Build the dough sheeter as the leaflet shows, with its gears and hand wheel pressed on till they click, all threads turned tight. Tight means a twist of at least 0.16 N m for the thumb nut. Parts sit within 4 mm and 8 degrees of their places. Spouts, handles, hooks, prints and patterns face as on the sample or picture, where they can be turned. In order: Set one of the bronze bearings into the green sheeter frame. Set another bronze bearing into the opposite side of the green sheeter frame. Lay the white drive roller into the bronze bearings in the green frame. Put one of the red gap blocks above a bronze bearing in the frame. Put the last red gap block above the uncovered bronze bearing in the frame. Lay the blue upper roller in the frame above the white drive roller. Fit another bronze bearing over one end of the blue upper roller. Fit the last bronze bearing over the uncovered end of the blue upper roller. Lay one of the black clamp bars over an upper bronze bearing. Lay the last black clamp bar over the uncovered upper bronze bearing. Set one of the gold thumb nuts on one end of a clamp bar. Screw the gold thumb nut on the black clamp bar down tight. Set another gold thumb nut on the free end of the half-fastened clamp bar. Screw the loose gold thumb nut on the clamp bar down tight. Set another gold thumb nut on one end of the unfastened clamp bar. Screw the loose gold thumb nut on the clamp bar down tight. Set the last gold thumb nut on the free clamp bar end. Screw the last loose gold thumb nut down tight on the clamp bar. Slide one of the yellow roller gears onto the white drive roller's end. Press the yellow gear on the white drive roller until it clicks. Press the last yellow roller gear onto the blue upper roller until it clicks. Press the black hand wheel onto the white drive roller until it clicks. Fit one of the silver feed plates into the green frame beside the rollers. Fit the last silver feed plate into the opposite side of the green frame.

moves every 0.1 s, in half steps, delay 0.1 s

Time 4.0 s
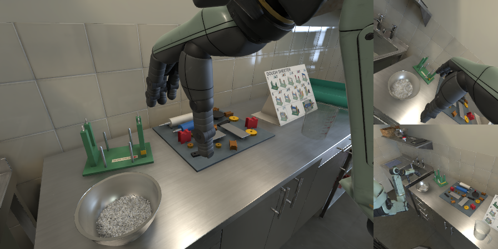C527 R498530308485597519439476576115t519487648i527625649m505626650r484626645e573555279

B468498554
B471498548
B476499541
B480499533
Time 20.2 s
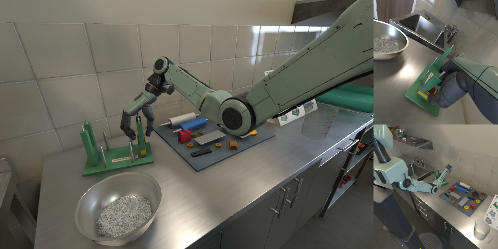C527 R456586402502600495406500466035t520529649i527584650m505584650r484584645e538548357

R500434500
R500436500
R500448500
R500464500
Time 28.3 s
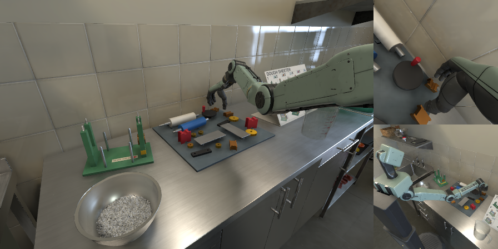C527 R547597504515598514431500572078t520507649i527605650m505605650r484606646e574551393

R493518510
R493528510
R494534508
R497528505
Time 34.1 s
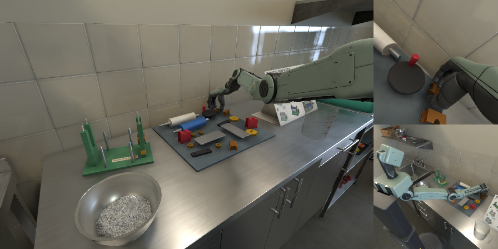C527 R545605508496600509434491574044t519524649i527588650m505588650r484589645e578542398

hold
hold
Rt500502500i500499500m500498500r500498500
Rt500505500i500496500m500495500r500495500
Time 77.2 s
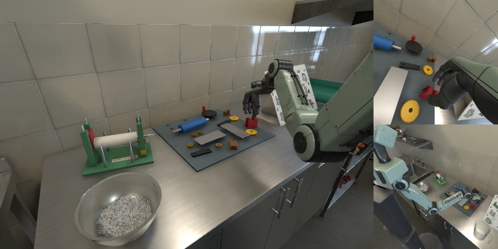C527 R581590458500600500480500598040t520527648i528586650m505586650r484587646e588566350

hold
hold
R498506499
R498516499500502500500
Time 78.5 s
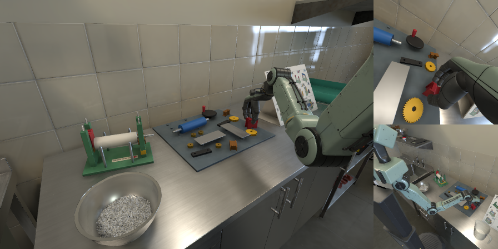C527 R581598457499600500482500598040t519527648i528586650m505586650r484586646e588568347

Rt500505500i500495500m500495500r500494500
Rt500505500i500495500m500495500r500494500
Rt500504500i500495500m500496500
Rt500507498i499496499m500498499r500496500
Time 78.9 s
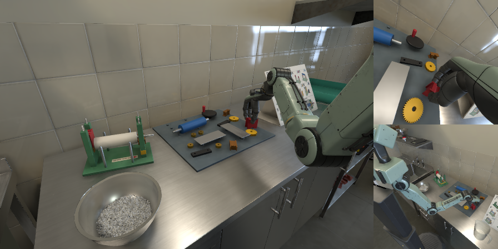C527 R581598457499600500482500598027t520532649i528579650m505579650r484578646e588568347

Rt502522493i499489496m500495497r500496499
Rt503534487i499483493m501492496r501494498
Rt502530489i500483494
Rt502530489i500481494m501491497
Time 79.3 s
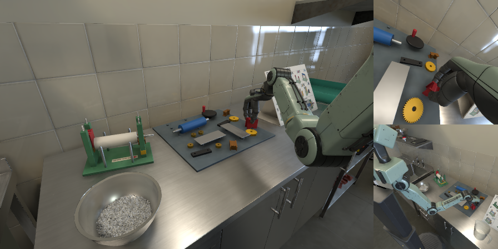C527 R581598457499600500482500598023t521535648i527578650m505577649r484575646e588568347

Rt502530489i500480494m500491497
Rt501530489
R500498500t501528490i499482494m500492497
R500490500t500526491i499483495m500493498r500496499
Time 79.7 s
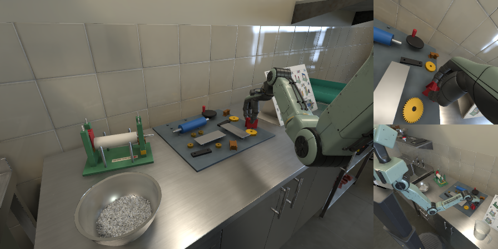C527 R581598457499600500482500598022t521535648i528577650m505576649r484575646e588568347

R500480500t500525492i499485495
R496466499t500523492m500494498
R487454501498496499500t499522493i500486496
R456456503498486499500t499521493m501495498
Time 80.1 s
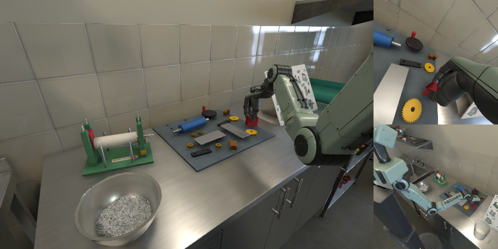C527 R581594457499600500482500598023t521535648i527578650m505576649r484574646e588567348

R422464504497476500500t499520494
R397468501497468500500i500487496
R388468499497466500500m500495498
R387466494497464500500
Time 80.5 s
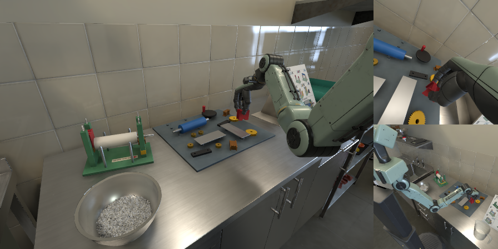C527 R566585458500600499466501594023t521535648i527577650m506576649r484574646e584564354

R387464487496464502500
R388464482498464503500
R388464478499464502500
R389462473499462502500
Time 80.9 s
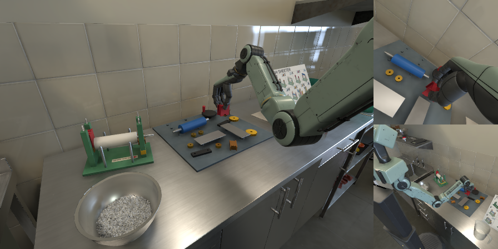C527 R541578455500600497442503581023t521535648i527577650m505576649r484574646e576560361

R391460467499462502500
R396460464499464502500t498521493
R397460459499464502500
R399458453499462502500
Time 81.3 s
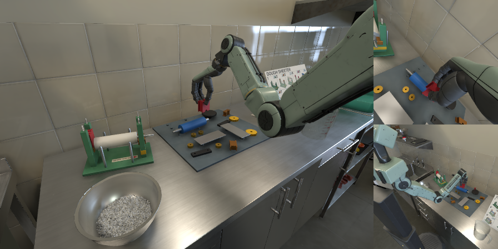C527 R517570448501600496421503561023t520535648i527577650m505576649r484574646e566554365

R401458450500462503500
R404458445500462503500t499523493i500486496
R408458440499462502500
R410456437500462503500
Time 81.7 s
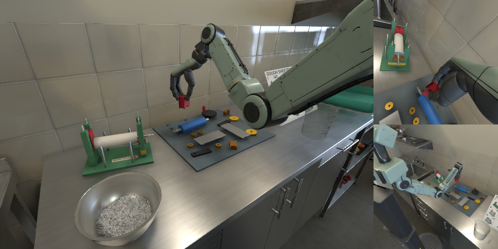C527 R494561437502600497407503536023t520535648i527577650m505576649r484575646e555549368

R411454432500460503500
R416454429500460503500
R420456426500460503500
R423460422502460501500
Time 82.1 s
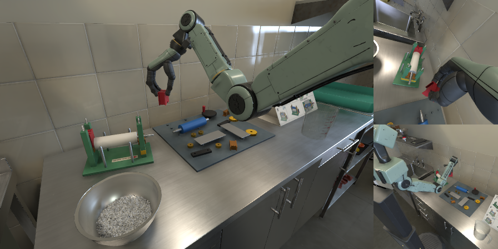C527 R475551423502600498400502506023t520535648i528577650m505576649r484575646e543543368

R429470421502462501500
R444508434500470503500
R461544451500478503500
R478556472499486502500
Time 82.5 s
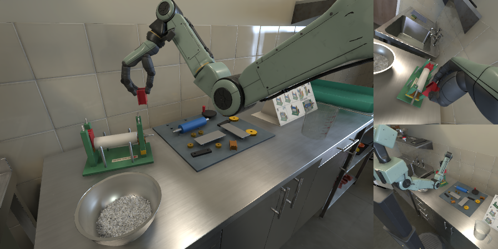C527 R459546406501600500402501478023t520535648i528577650m505576649r484575646e533539365

R490550486499492502500
R498538496
R501526498
R501512498
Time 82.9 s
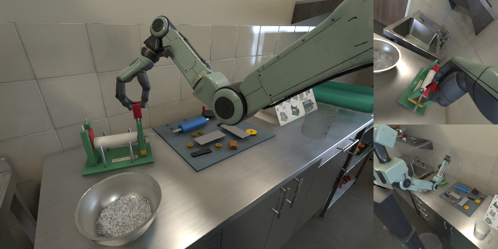C527 R456557402500600500404500471023t520535648i528577650m505576649r484575646e534543361

hold
hold
hold
R500498500500498500500t498522493i499487496
R500500500499494502500
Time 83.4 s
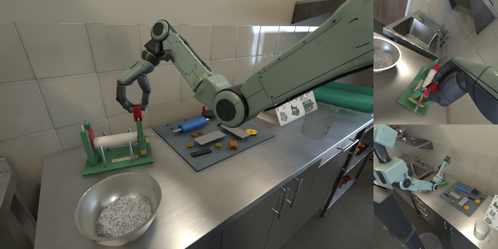C527 R456559402500600500404500471023t520535648i528577650m505576649r484575646e534543360

R499500502499490502500
R500502503500490500500
R502510501500494500500
R501518498
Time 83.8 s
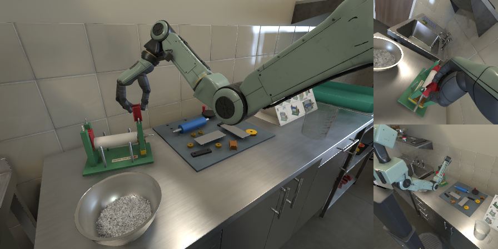C527 R456559402500600500406500465023t520535648i527577650m505576649r484575646e534542361

R500522497
R500526500
R500536500
R500544500
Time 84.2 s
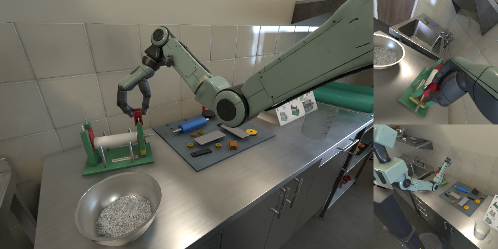C527 R456564402500600499406499465023t520535648i527577650m505576649r484575646e535544360

R500544500
R500538500
R500530500
R500522500
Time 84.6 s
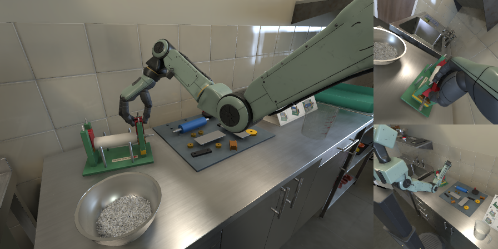C527 R456574402500600499406499465023t520535648i527577650m505576649r484575646e537547358

R500518500
R500514500
R500508500
hold
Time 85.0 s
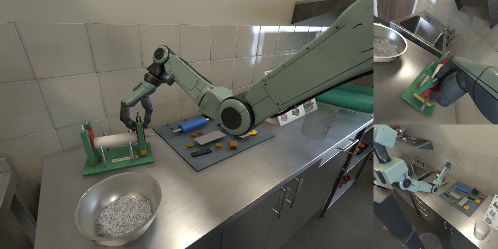C527 R456578402500600499406499465023t519535648i527577650m505576649r484575646e538548357

hold
Rt499517495i500490497m500496499
Rt500506499i500496499m500499500r500499500
Rt500499500i500501500m500501500r500501500
hold
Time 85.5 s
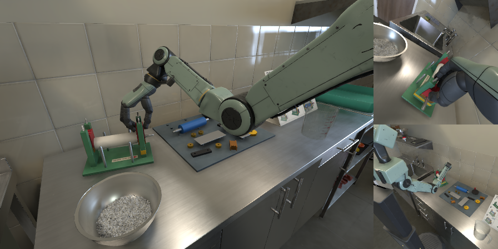C527 R456578402500600499406499465024t520534649i527577650m505577650r484575646e538548357

Ri500501500m500501500r500501500
Rt500500499i500501500m500501500r500501500
Rt500498500i500503500m500503500r500503500
R500500500t500496500i500504500m500504500r500504500
hold
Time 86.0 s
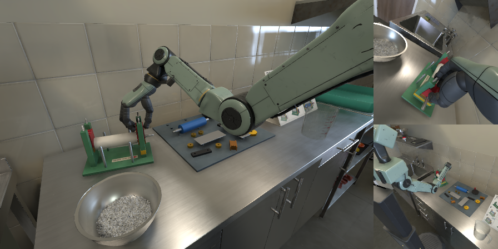C527 R456578402500600499406499465030t520531648i527581650m505580650r484578646e538548357

Rm500503500r500504500
Rr500505499
Rr500504499
hold
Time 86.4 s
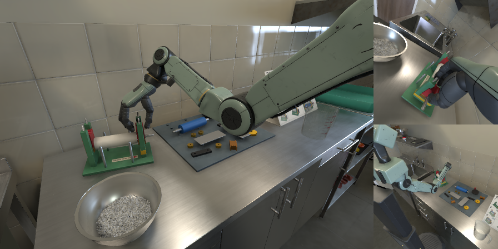C527 R456578402500600499406499465035t520529648i527583650m505583650r484583646e538548357

hold
R500490500
R500478500
R500458500
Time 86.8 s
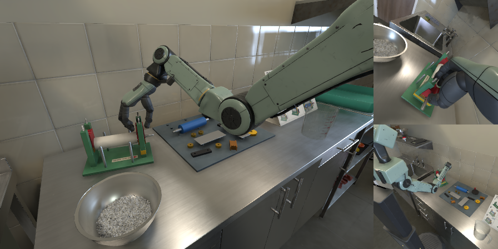C527 R456577402499600500406499465036t520528648i527583650m505583650r484585645e538548358

R500442500t500499500i500502500m500502500r500501500
R499424504t500495500i500505500m500505500r500505500
R503410510499504502500t500492500i500509500m500509500r500508500
R507396517499510502500t500490500i500510500m500510500r500510500
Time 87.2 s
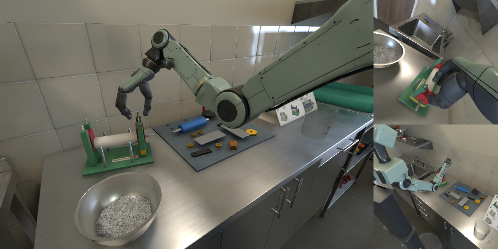C527 R456563403499600500406499465041t519526648i527586650m505587650r484587645e535544360

R515400528499518502500
R528450551497532500500
R540508575494546498500t500498500
R548550585495552497500
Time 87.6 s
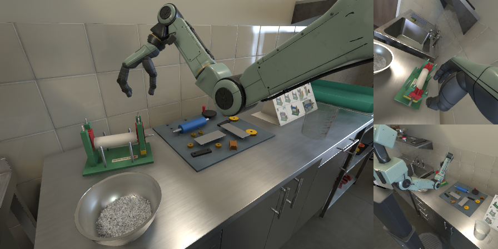C527 R460548411498600498401498484058t519518648i527595650m505595650r483596645e535538366

R552570583497550498500
R556578576498548496500
R560576574500548497500
R567574572501546498500
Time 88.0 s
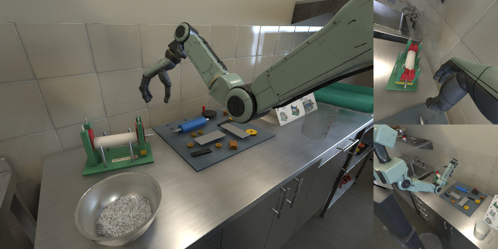C527 R472562429499600495402500522059t519517648i527595650m505595650r483596645e544544367

R572574568502544497500
R576574566502544497500
R580574561504544498500
R580568554505540496500
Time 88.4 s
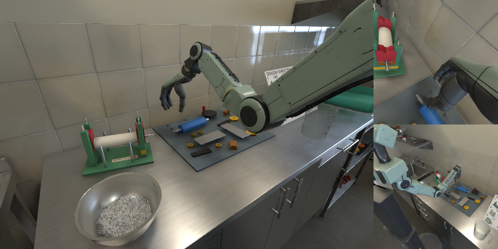C527 R488578444499600496415502553059t519517648i527595650m505595650r483596645e553551365

R578564545505536496500
R568552538504532498500
R557538530504526498500
R541524522504518498500
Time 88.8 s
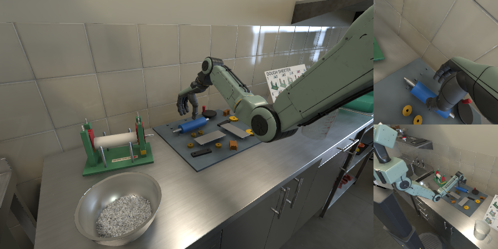C527 R504590454500600498432501574059t519517648i527595650m505595650r483596645e561556361

R524514512504510498500
R511506505503504500500
hold
hold
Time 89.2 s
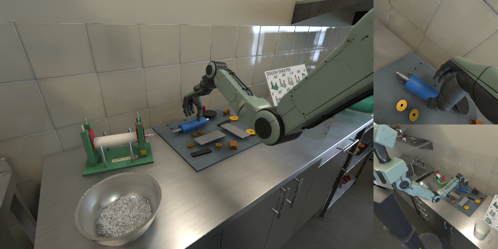C527 R509592457500600500438500578059t519517648i527595650m505595650r483596645e563558360

hold
R500506500
R500514500
R500528500500502500500
R500536500
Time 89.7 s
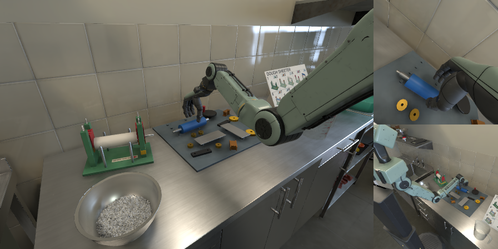C527 R509594457500600500438500578059t519517648i527595650m505595650r483596645e563558359

R501538498
R500532500
R500524500
R501516498
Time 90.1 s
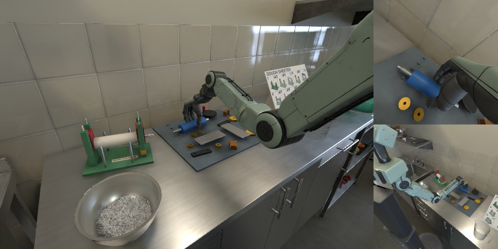C527 R509602457500600500438500579059t519517648i527595650m505595650r483596645e564559358

hold
R500502500
Rt500502500i500498500m500498500r500498500
Rt500506500i500495500m500495500r500495500
Rt500509500i500491500m500492500r500492500
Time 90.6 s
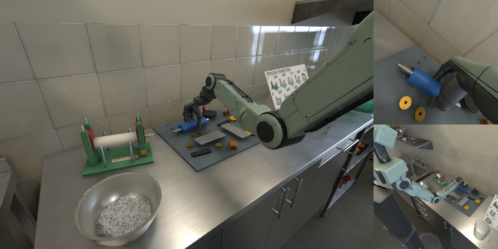C527 R509604457500600500438500579058t519517648i527595650m505595650r483596645e564559357

Rt500511500i500489500m500490500r500490500
Rt500499500i500499500m500499500r500494500
Rt501510498i500495499m500499499r500496500
Rt502526494i500487497m500495498r501497499
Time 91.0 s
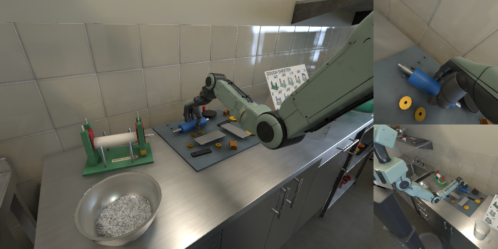C527 R509604457500600500438500579043t519524649i527587650m505587650r483586645e564559357

Rt504540487i500478494m501490497r501494499
hold
Rt503539487i499475493m500487497
Ri499475493m500487497r500493499
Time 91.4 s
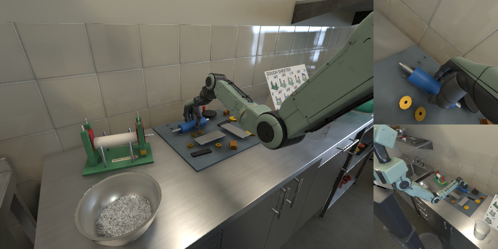C527 R509604457500600500438500579040t521528648i527586650m506586649r484586645e564559357

hold
Ri500476493m501489497
R500498500t501536488i500478494m501490497
R500490500t501535489
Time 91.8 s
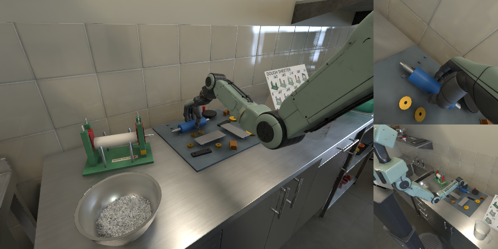C527 R509604457500600500438500578039t521527649i527586650m505585649r484584645e564559357

R500480500t501534489i500479494m500491497
R500460500t500533489
R498444499501498498500t500533490i500480495
R486440492503488492500
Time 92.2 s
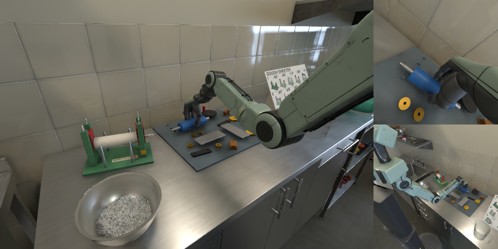C527 R509600457500600500438500579040t521527649i527586650m505585649r484584646e564559358

R470450484505474486500
R454460478508462479500t500532490
R446468472511454474500
R445468471515452472500
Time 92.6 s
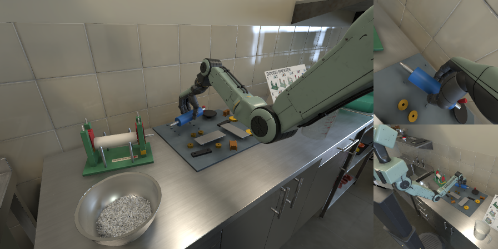C527 R503590454510599505425504566040t521527649i527586650m505585649r484584646e559556360

R447466468517452473500t499531491i500481495
R447464468516452474500
R447462468514452476500
R447462468514452476500
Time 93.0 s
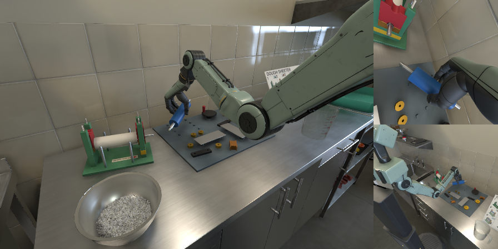C527 R492583448526594524408516536040t521527649i527586650m505585649r484584646e550553360

R446460465516452474500
R446458462516450474500
R444456461514450476500
R446456459514452476500
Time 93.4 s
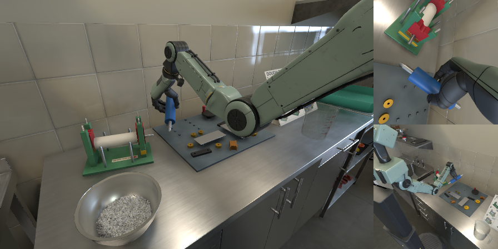C527 R480574442530584545405532503040t521527649i527586650m505585649r484584646e541549358

R447456458514452476500
R447452458516450474500t498532490
R447452453514450476500
R445452449516450477500
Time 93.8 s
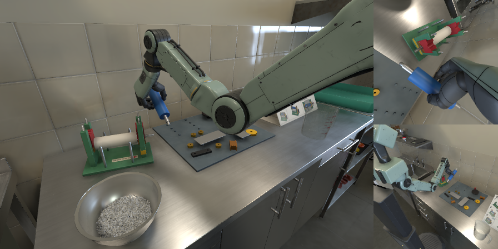C527 R468564433524572565418551474040t521527649i527586650m505585649r484584646e532545355

R445452446516450477500
R446450445514450476500
R447448443514452476500
R448450439514452476500
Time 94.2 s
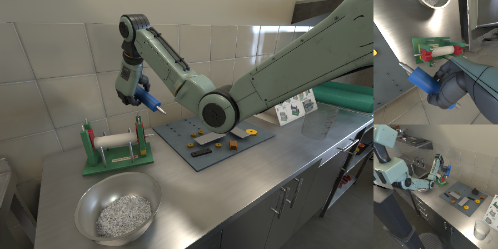C527 R455553423507560580443568454040t521527649i527586650m505585649r484584646e523541350

R447452436514450476500
R447462436510450475500
R449478437504452473500
R452518447492456470500t497533490i500480495
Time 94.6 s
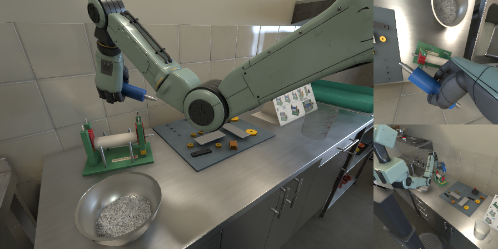C527 R442544409486552584477581446040t521527649i527586650m505585649r484584646e514536344

R460554460481464467500
R476574471476476471500
R492578480476486476500
R502568487480492483500
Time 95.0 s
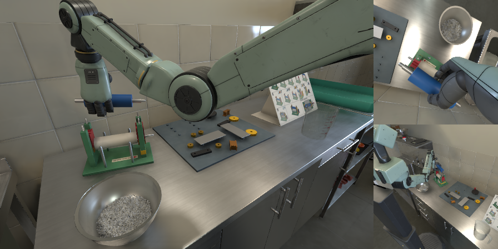C527 R433554399477565572512575435040t519527648i527586650m505586650r484585646e508529342

R503550492487496491500
R503536495
R502522497
R501510498
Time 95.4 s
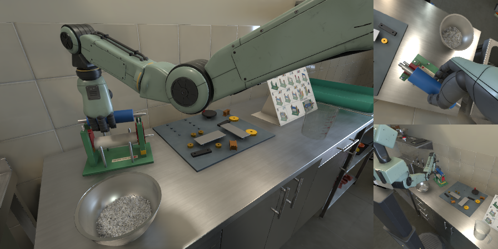C527 R433567397481574564521567429040t519527648i527586650m505586649r484585646e507526344

hold
hold
hold
hold
R502498497501498498500
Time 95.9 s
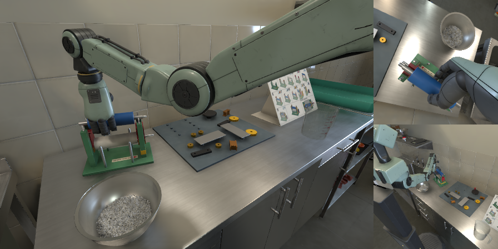C527 R433569397481574564521567429040t519527648i527586650m505586649r484585646e507527344

R503500495501496496500t499532490m501490497r501493498
R502508497
R503512500
R503516500
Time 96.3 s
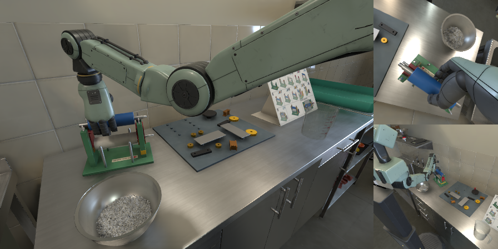C527 R433570396481574564523567429040t519527648i527586650m505586650r484585646e507527343

R503516500
R501516498
R501514498
R501512498
